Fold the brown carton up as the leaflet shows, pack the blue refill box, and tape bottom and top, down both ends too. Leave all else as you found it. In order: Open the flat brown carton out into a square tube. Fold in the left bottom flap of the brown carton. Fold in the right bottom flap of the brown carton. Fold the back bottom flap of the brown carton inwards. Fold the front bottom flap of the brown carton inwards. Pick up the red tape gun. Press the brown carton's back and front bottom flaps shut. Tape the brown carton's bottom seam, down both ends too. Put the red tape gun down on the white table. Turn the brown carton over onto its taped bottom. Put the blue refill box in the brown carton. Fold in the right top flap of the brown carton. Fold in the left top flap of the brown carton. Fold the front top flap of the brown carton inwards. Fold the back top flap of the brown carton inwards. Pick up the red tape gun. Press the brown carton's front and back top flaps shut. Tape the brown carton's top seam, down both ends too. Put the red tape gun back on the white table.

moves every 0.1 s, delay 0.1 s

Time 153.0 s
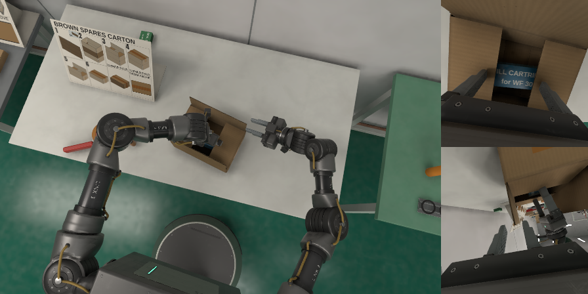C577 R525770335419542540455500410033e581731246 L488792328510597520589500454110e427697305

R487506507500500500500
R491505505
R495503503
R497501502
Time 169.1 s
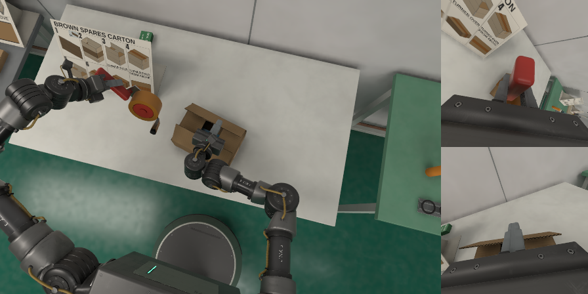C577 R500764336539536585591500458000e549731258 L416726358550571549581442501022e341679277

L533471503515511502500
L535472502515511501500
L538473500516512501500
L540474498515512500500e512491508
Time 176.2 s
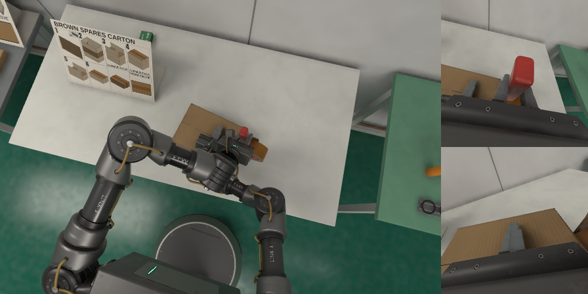C577 R501789337539536585591501458000e542739255 L524740318542561567589487457022e448664293

L488484507499500498500e484487502
L477491513497500495500
R499504499 L468496517496500492500
R497500497500498499500 L461501520495500490500
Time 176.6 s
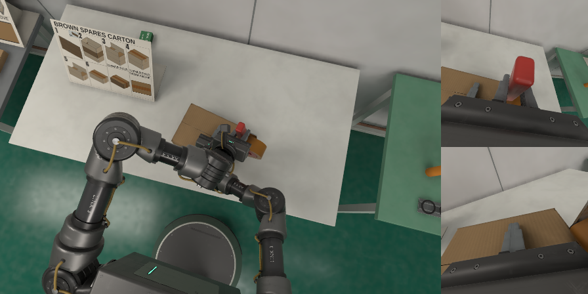C577 R501789337539536585591501458000e542739256 L518734321545561565588480457022e434662298

R495496494500496499500 L459504521494500488500
R494491488 L460507521493500486500e424526517
R493488482 L461509519493500486500
R490491473499500501500 L462511518493500486500
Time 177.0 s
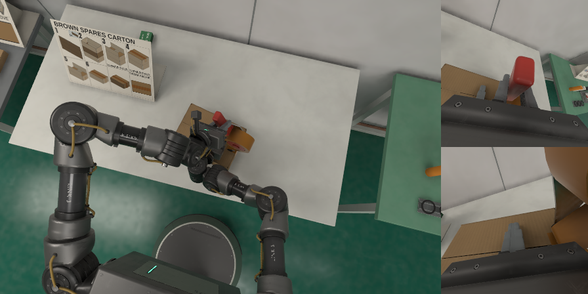C577 R499787333536536586592500461000e545737256 L500736330558556560582458461022e403672304

R487496465497501502500 L462513518493500486500
R487500462496501502500 L462514520493500486500
R491502464495501502500 L461515520494500488500e441533486
R507500468493501503500 L458515521495500489500
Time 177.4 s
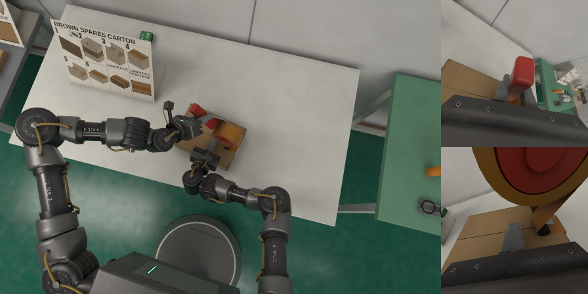C577 R494786318535542584592501461000e547738255 L484741337569549554570438466022e374688301

R525497472490501504500 L457515521496500490500
R540499476487501505500e547519474 L456513522496500492500
R547502480485501507500e548528463 L456511523497499495500
R550506487485502507500e540539452 L456509523498499497500
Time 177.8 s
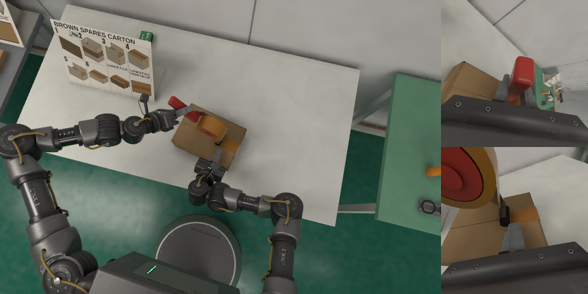C577 R507786308533558575592500460000e563746246 L466746346575542551561426470022e356697292

R549510495485502507500e523548445 L456508522499499497500
R542516508485501507500 L457506522500499498500
R533522519485501507500 L458506522500499499500
R523528528486502506500 L460505521500500500500
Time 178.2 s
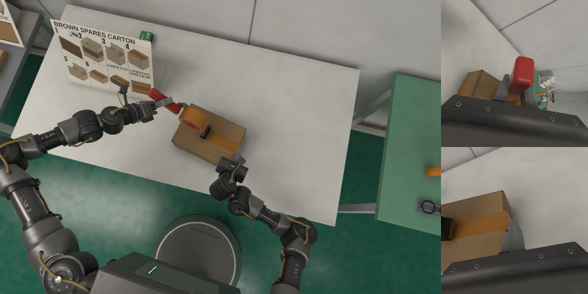C577 R523790309528574561591500458000e563767225 L450748353577539550557423472022e347699285

R516532531487502506500 L461505521500499500500
R509532528490501505500 L464505519500499500500e491499492
R503528522493501503500 L467504517500499500500e494496495
R498521515497500502500 L472502515e495498495
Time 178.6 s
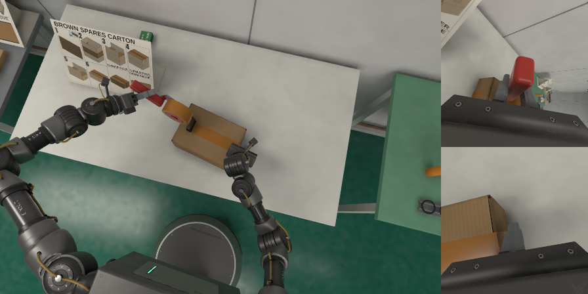C577 R528803321523586547590500456000e546771226 L435750361579537549554420474022e343699281

R496515509499500501500 L475501513e495499495
R497508504 L478500511
L481500510
R499503501 L488501509
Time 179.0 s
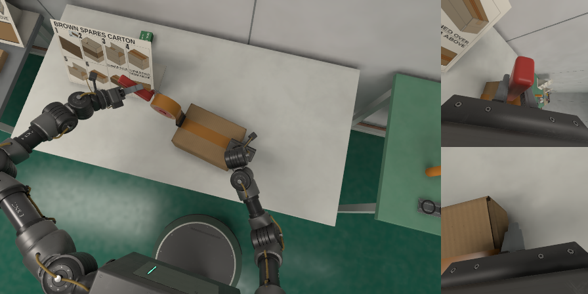C577 R527807324521587545590500456000e543770228 L424751366578539550556422473022e341699279

L492506505
L497510502
L500509500
L504508498499500498500
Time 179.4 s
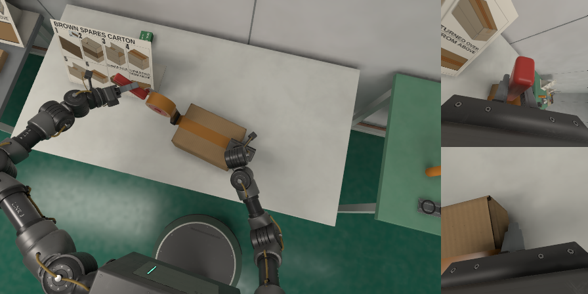C577 R527807324521587544590501457000e543770228 L421754368578538550556422473022e342700280

L506505497499500497500
L508503496498500497500
L508504496
L506509497499500498500
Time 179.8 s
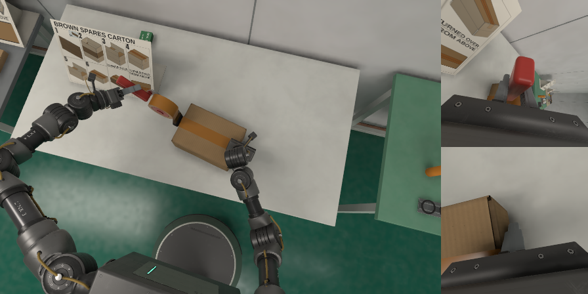C577 R527807324521587545590501457000e543770228 L424756366578538550555421474022e343702280

L505514497
L504515497499501498500
L507511497500501499500
L513499494502501504500
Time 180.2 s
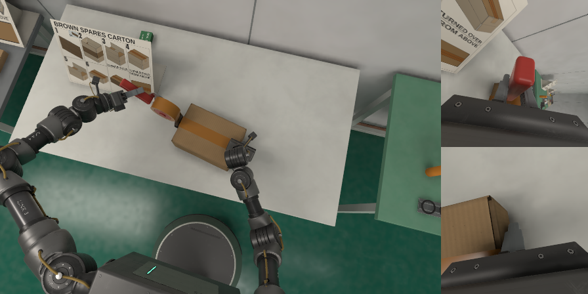C577 R527807324521587544590501457000e543770227 L425762366577539550557422473022e344704281

L521487489504500509500
L526479487506501513500
Re502500501 L528479486507501514500e506478507
L528482486506501512500
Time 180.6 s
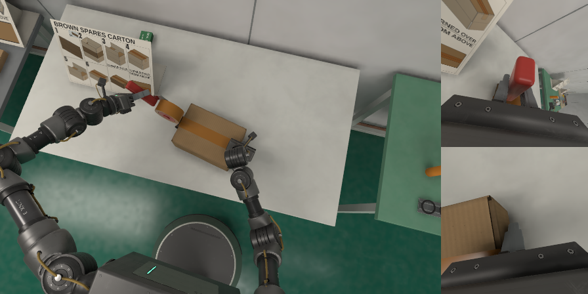C577 R527807324521587545590501457000e543770228 L433757362570547554569436467022e345697283

L525486487504501508500
L517493491501501503500
L509497495
hold
